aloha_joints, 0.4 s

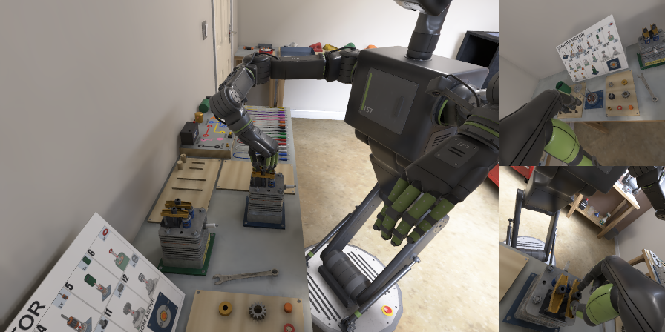R joints 88 26 -90 78 125 -88 -90, 441 -67 178, 0 0 -100, -78 63 0, 9, tips 15 30 124, 16 64 125, 6 44 74, -10 40 66, -21 39 59. L joints 54 71 -16 123 76 -102 37, 405 344 339, 0 0 -100, -100 0 0, 96, tips 15 12 123, 21 -106 124, 4 -106 125, -13 -107 122, -28 -104 102. Torso joints 444. Base. Camera 780 530 652, -36 -74 -56, -90 43 2
[0.951, 1.233, -0.271, 2.153, 1.325, -1.787, 0.652, 1.00, 0.015, 0.012, 0.123, 0.021, -0.106, 0.124, 0.004, -0.106, 0.125, -0.013, -0.107, 0.122, -0.028, -0.104, 0.102, 1.533, 0.452, -1.572, 1.359, 2.188, -1.542, -1.569, 0.10, 0.015, 0.030, 0.124, 0.016, 0.064, 0.125, 0.006, 0.044, 0.074, -0.010, 0.040, 0.066, -0.021, 0.039, 0.059, 0.444, 0.000, 0.000, 0.000]

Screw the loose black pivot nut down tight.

[0.938, 1.238, -0.267, 2.154, 1.324, -1.777, 0.652, 1.00, 0.015, 0.012, 0.123, 0.021, -0.106, 0.124, 0.004, -0.106, 0.125, -0.013, -0.107, 0.122, -0.028, -0.104, 0.102, 1.529, 0.521, -1.579, 1.439, 2.177, -1.407, -1.410, 0.00, 0.014, 0.037, 0.124, 0.016, 0.057, 0.125, 0.006, 0.044, 0.074, -0.010, 0.040, 0.066, -0.021, 0.040, 0.059, 0.446, 0.000, 0.000, 0.000]
